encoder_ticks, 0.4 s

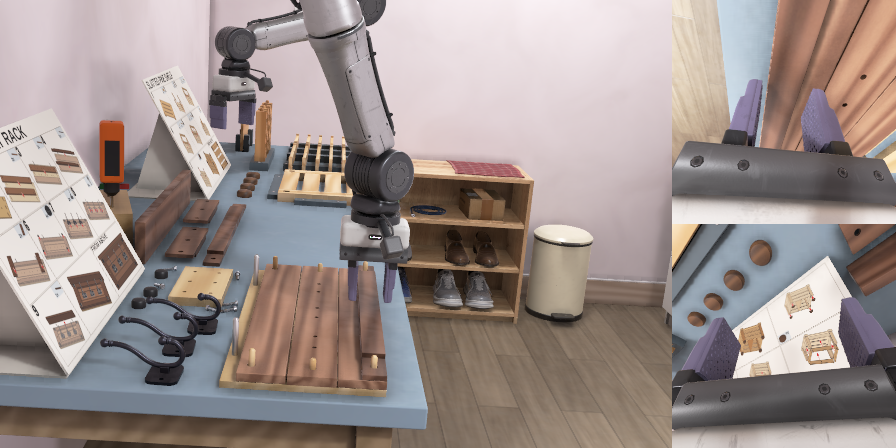R joints -41 34 -14 125 15 -76 60, 130 -290 179, 0 0 -100, 50 87 0, 94. L joints -27 61 -83 78 -55 -26 49, -165 482 59, 0 0 -100, 100 0 0, 39. Torso joints 761. Base. Camera -96 1657 462, -1 -97 -25, -100 0 6
1586,2435,1888,3470,2220,1185,2729,94,1736,2744,1103,2939,1418,1750,2603,39,761,0,0,2048

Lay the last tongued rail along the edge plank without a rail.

1585,2436,1888,3470,2219,1185,2729,94,1785,2792,1064,3162,1653,1626,2359,39,761,0,0,2048
